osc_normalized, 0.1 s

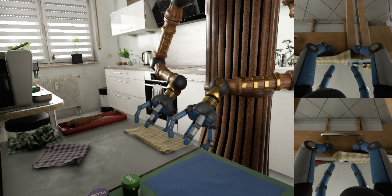R 485 -93 762, 76 -1 -65, 46 71 54, 90, tips 0 -55 179, 55 0 179, 0 55 179, -55 0 179. L 487 142 763, 77 0 -64, -45 71 -54, 89, tips 0 54 179, 55 0 179, 0 -55 179, -55 0 179. Base. Camera 1007 630 1100, -58 -79 -22, -80 60 -5

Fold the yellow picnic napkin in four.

[-0.018, -0.001, 0.004, 0.000, 0.000, 0.000, 0.17, 0.000, 0.020, -0.006, -0.027, 0.000, -0.006, 0.000, -0.024, -0.006, 0.023, 0.000, -0.006, -0.016, -0.001, 0.005, 0.000, 0.000, 0.000, 0.18, 0.000, -0.020, -0.003, -0.024, 0.000, -0.006, 0.000, 0.024, -0.006, 0.024, 0.000, -0.006, 0.000, 0.000, 0.000]
